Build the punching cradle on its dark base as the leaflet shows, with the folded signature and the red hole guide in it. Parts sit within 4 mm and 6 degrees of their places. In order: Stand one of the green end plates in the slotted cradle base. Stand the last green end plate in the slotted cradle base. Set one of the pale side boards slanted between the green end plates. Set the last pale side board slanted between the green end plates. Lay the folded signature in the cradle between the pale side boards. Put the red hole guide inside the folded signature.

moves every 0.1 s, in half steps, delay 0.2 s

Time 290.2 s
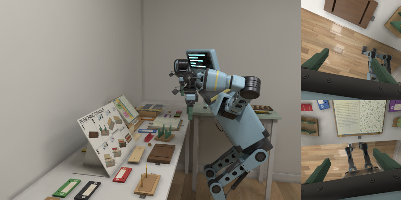C511 R552574692500600500507500600110e561541765 L548586576500600501506499600110e623543560

hold
R500494500e493506497 L500494500e498504495
R502480501e482512492 L502480501e496504485
R503462499e478508486 L503464499e493496482
R500450500499500502500e481496483 L501450498499500502500e491484485
R500446500e488488482 L500446500e491474490
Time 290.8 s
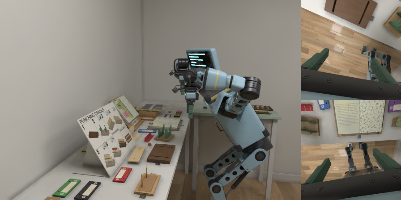C511 R552569692500600500507500600110e559542764 L549582576500600501506499600110e622543558

R500452500e491482485 L500452500e492470492
R500458500e492482488 L500458500e494470493
R498466499e495482491 L497466501e492472492
R497482501501500498500e497484497 L497480501501500498500e492482492
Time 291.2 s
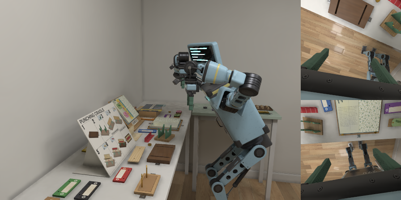C511 R553559692500600499507501600110e556539761 L549571576499600501507500600110e621537556

R497496501 L498496499e494496493
hold
hold
hold
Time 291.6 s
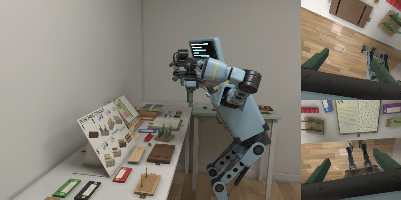C511 R552557692501600500507500600110e556537760 L548569576500600501506499600110e619535555

hold
R504508530500506500500e508492541 L489512519500490500460
R508520562500514500500e521480581 L476524540500478500460
R508526591500518500500e538470608 L466532557500470500460
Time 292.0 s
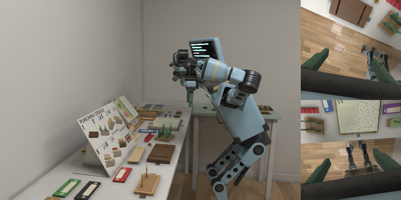C511 R553558696500600500510500600110e557536763 L547571579500600501501499600093e619534556

R512528603500520500500e544482615 L462536566500466500460
R513530606500522500500e538508613 L460542568500462500460
R513532606500522500500e535528605 L460542568500462500471
R511530605500522500500e541532601 L460540568499464502500
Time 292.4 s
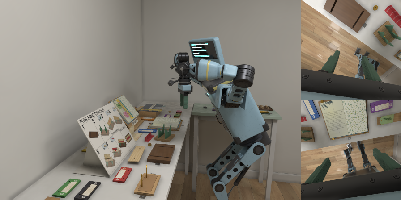C511 R555563715500600500523500597110e565534787 L540578591501600501479500598043e611526562

R512530608501522498500e549534598 L459540569501464503500
R513530606501522498500 L462540568501462503500e442476542
R513532606502522501500 L462542568502462501500e435494533
R511530605502522501500 L460542568502464501500e432508527
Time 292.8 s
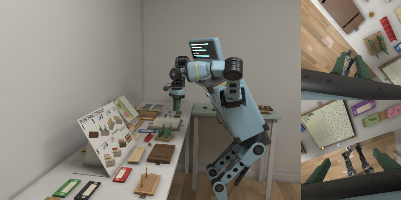C511 R558570738500600499538500592110e575541808 L532586605500600500453500588028e599518571

R511530605500522500500 L460540566500462500500e431514524
R513532606500522500500 L460540566500462500500e430520526
R513530606500522500500 L460540568501462503500e433522530
R513530606503522499500 L462542568502462501500e433526534
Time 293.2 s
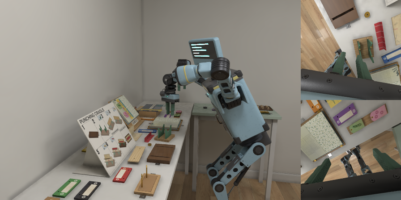C511 R561577760500600499553501585110e591551825 L523595619501600500430500572028e584520577

R514530604503522499500 L462542566502464501500e433530534
R512530603500522500500 L464548563500466500500e434540530
R511528601500520500500 L467554555500468500500e438552523
R510524583502516501500 L480556535500478500500e455552509
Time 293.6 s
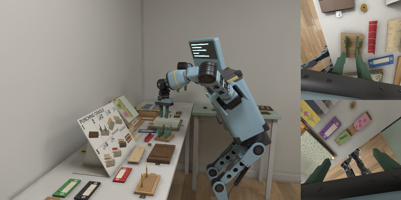C511 R563584783500600499566500575110e610561835 L515605633501600500414500550028e569527584

R507516555502512501500 L492546514e476540496
R503508528 L497528501501498503500e491524492
hold
L500500500
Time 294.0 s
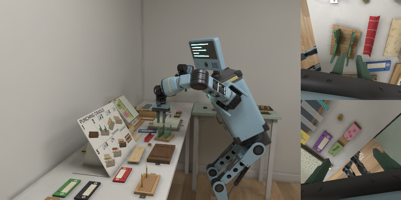C511 R565588796500600500573500569110e621565838 L512614638500600500409500542028e562536585

hold
R500500500500502500500 L500504500
L502526496e491528492
L502552494e487544485
L502566494501500498500
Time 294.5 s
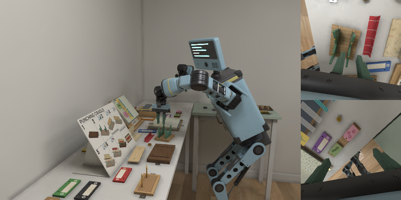C511 R565588796500600500573500568110e621565838 L512615638500600500409500542028e562538584

L501564498
L500556500e486536498
L500546500e490536493
L500528500e494528493
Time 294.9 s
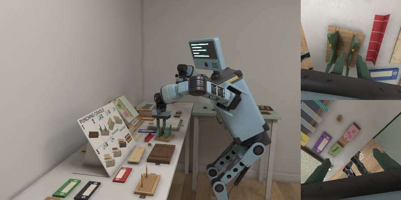C511 R565588796500600500573500568110e621565838 L513628637501600500409501542028e559546583

Le499508497
hold
L500498500500500500472
L500500500
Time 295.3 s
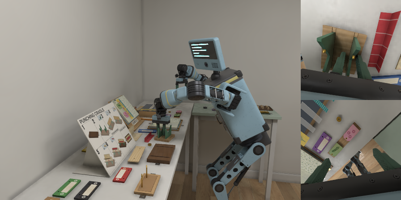C511 R565588796500600500573500568110e621565838 L513633637501600500409500542028e558549583

hold
hold
hold
hold
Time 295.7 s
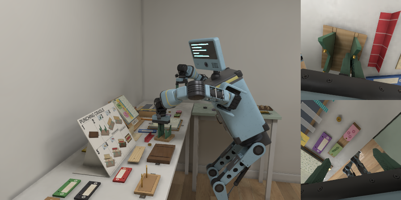C511 R565588796500600500573500568110e621565838 L513633637501600500409501541005e558549583

L500468500
L500436500
L501410498499502502500
L501404492499504502500
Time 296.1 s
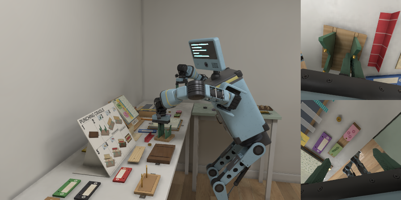C511 R565588796500600500573500568110e621565838 L512629637501600501409500542005e559546582

L500412470499514502500e531480474
L496428444499524502500e536492463
L495458426499532502500e535504459
L495482421497536501500e533514460
